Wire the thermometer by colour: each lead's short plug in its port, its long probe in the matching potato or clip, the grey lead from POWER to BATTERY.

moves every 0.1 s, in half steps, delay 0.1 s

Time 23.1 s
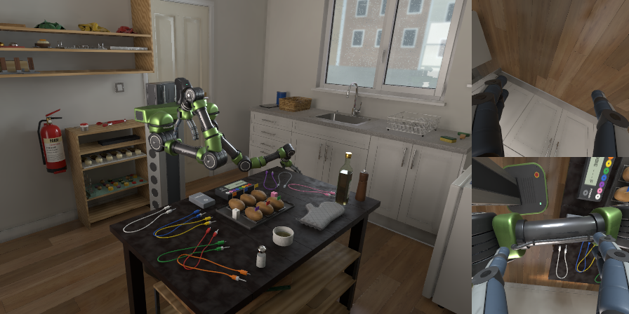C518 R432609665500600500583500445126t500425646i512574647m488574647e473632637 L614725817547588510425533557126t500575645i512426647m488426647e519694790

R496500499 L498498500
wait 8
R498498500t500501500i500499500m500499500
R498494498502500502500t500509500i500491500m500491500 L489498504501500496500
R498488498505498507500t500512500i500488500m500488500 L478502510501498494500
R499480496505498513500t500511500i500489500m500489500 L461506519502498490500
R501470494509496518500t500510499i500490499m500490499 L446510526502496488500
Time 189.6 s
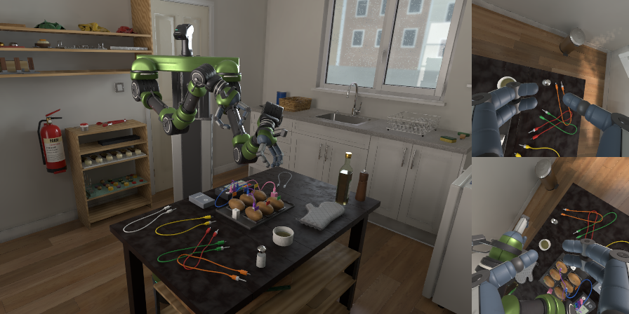C518 R497564535526589462405530506034t500474629i512525630m488525631e429579610 L531603524519587455435476428034t500526629i512475630m488475630e510619619

R486456470 L406596499511504478500
L406596499510502480500
L406596499510502480500
L406596501510502480500
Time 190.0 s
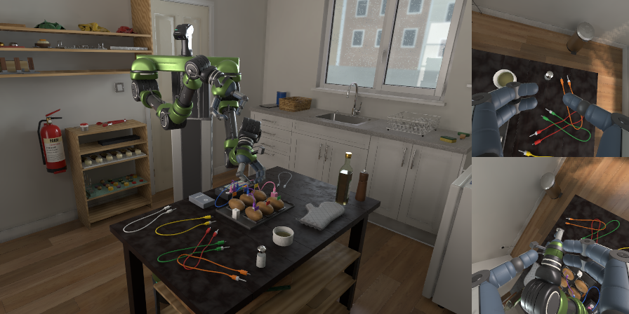C518 R494555528529586457407536508034t500474629i512525630m488525631e427573607 L515620523530587460432490428034t500526629i512475630m488475630e498627625

L404596501508504479500
L404598499508504479500
L404596499508504479500
L404598499510502480500
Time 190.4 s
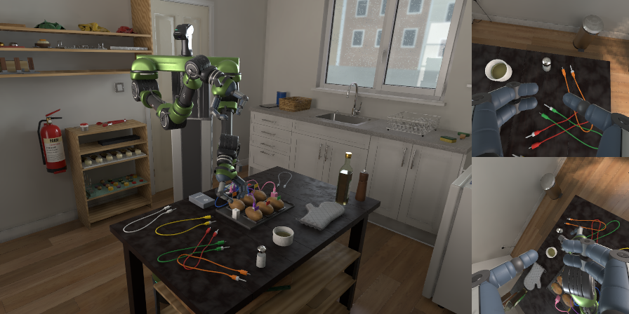C518 R494555528529585457407536508034t500474629i512525630m488525631e427573607 L499637522540585465430503428034t500526629i512475630m488475630e488631631

L406596501510502480500
L406596501511502478500
L406596501509504477500
L406594499508504479500
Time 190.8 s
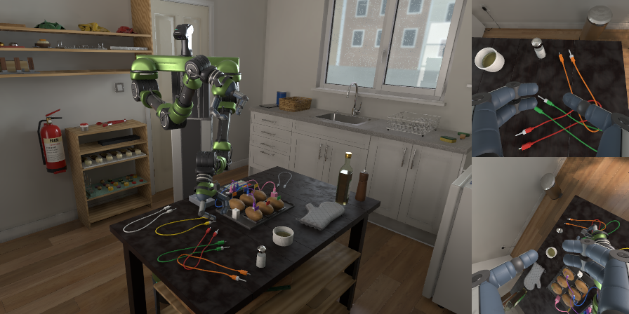C518 R494555528529585457407536508034t500474629i512525630m488525631e427573607 L483655522550581470431517430034t500526629i512475630m488475630e480632633

L416584499508504483500
L433566500507502487500
L459540502504502493500
hold
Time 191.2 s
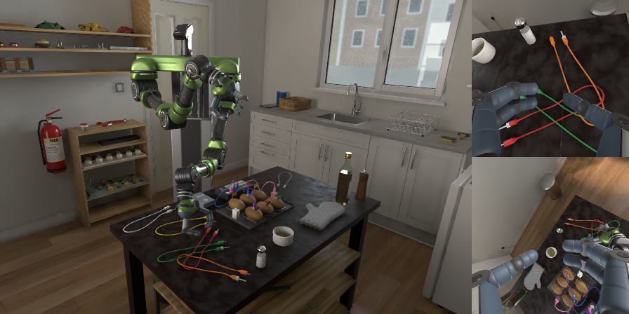C518 R494555528529585457407536508034t500474629i512525630m488525631e428573607 L468670521559576473432529432034t500526629i512475630m488475630e472630631

L493502503
L499498504500500500500
hold
R498498502 L500498502
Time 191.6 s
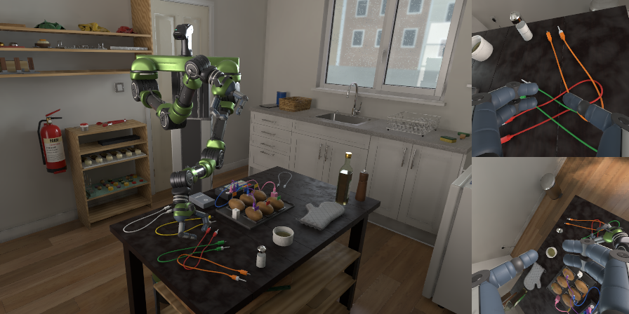C518 R494555528529585457407536508034t500474629i512525630m488525631e428573607 L466672521560576473432530433034t500526629i512475630m488475630e471630631

hold
B500496504
B501487515
B503473532
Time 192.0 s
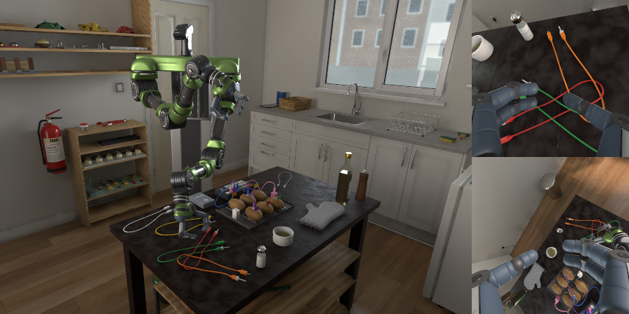C518 R496555529530585457407536506034t500474629i512525630m488525631e427573607 L468673522560576475433530432034t500526629i512475630m488475630e470629631

B505459547
B507448558
B508442566
B509440569
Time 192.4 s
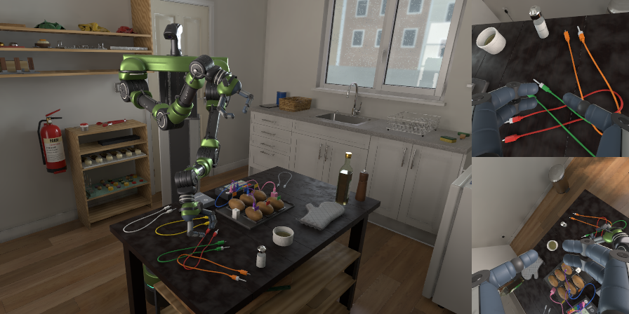C518 R501555537536585462407536493034t500474629i512525630m488525631e423573605 L474672526563575483444530423034t500526629i512475630m488475630e464629634

B509442568
B508448562
B506457552
B504469537
